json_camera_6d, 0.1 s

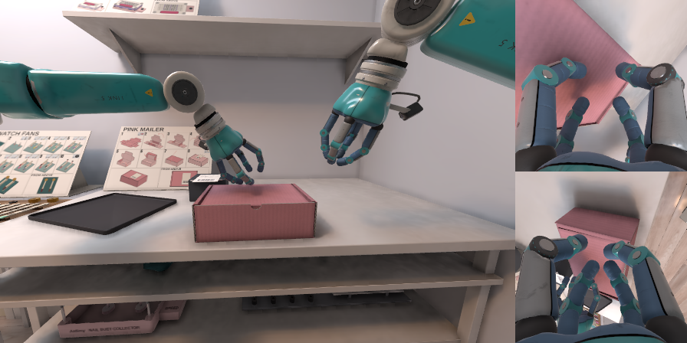R 152 -30 335, -22 81 54, -67 28 -69, 27, tips 0 -27 124, 13 0 124, 0 13 124, -12 0 123. L -21 6 421, 54 71 45, -9 -49 87, 43, tips 0 29 123, 28 0 123, 0 -28 123, -28 0 123. Base. Head 9 10. Camera 993, 0 -99 -17
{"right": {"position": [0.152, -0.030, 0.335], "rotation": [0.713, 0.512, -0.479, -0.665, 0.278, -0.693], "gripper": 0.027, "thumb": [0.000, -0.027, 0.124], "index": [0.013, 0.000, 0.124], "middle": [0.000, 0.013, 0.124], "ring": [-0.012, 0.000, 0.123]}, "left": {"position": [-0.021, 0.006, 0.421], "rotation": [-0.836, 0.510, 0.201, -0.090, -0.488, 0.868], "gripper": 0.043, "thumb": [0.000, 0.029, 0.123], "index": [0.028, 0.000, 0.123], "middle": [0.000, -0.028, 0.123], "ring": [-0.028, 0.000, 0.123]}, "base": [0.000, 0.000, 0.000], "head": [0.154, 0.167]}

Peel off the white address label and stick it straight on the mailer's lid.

{"right": {"position": [0.152, -0.030, 0.335], "rotation": [0.713, 0.512, -0.479, -0.665, 0.278, -0.693], "gripper": 0.014, "thumb": [0.000, -0.014, 0.123], "index": [0.012, 0.000, 0.123], "middle": [0.000, 0.013, 0.124], "ring": [-0.012, 0.000, 0.123]}, "left": {"position": [-0.026, 0.001, 0.436], "rotation": [-0.780, 0.425, 0.460, 0.096, -0.645, 0.758], "gripper": 0.043, "thumb": [0.000, 0.029, 0.123], "index": [0.029, 0.000, 0.123], "middle": [0.000, -0.028, 0.123], "ring": [-0.028, 0.000, 0.123]}, "base": [0.000, 0.000, 0.000], "head": [0.154, 0.167]}
